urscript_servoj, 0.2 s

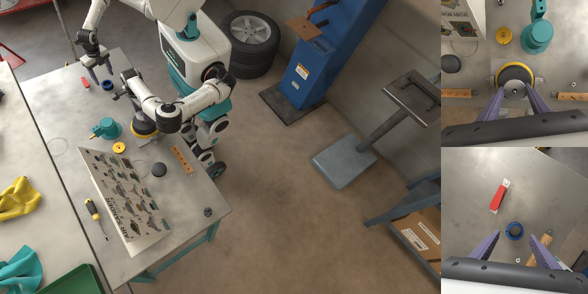R joints 101 65 -109 114 -89 80 -61, 410 -308 75, 0 0 -100, -95 -32 0, 82. L joints 107 19 -105 114 -78 75 101, 353 33 113, 0 0 -100, 18 -98 0, 59. Torso joints 396. Base. Camera 526 801 1203, -32 -34 -88, -83 56 8
servoj([1.7694, 1.1352, -1.8993, 1.9852, -1.5543, 1.3987, -1.0637]) # right
rq_move(92) # right
servoj([1.8706, 0.3340, -1.8345, 1.9823, -1.3697, 1.3148, 1.7654]) # left
rq_move(137) # left
set_torso([0.396])
set_base([0.000, 0.000, 0.0000])

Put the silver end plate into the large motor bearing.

servoj([1.8620, 0.3323, -1.8420, 1.9837, -1.3824, 1.3068, 1.7695]) # left
rq_move(157) # left
set_base([0.000, 0.000, -0.0002])
